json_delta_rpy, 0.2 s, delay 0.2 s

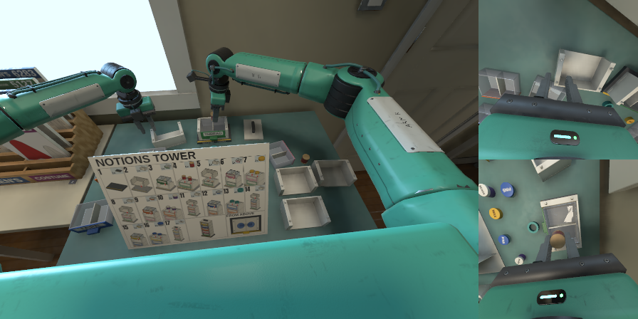R 686 32 118, 0 19 -98, 100 1 0, 27. L 666 298 94, -1 0 -100, 28 -96 0, 30. Base. Head -6 54. Camera 129 -6 588, 58 -6 -81, -11 -99 0

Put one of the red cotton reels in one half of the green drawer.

{"right": {"position": {"x": 2.0, "y": 2.3, "z": -0.8}, "grip": 0.21}}
